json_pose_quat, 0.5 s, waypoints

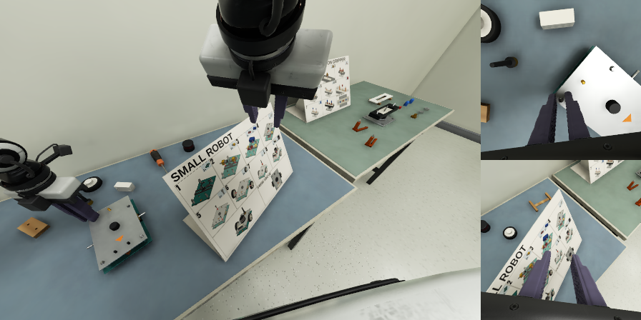R 416 -122 1203, 50 -29 -82, -51 -86 0, 36. L 450 385 910, 0 0 -100, -21 -98 0, 16. Base. Camera 149 -16 1372, 68 -14 -72, -20 -98 0
{"right": {"position": [0.416, -0.122, 1.203], "rotation": [0.076, 0.921, -0.250, 0.290], "gripper": 0.036}, "left": {"position": [0.450, 0.385, 0.910], "rotation": [0.001, 0.994, -0.107, 0.001], "gripper": 0.016}, "base": [0.000, 0.000, 0.000]}

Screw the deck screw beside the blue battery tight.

{"left": {"position": [0.449, 0.385, 0.910], "rotation": [0.000, 0.907, 0.421, 0.002]}}
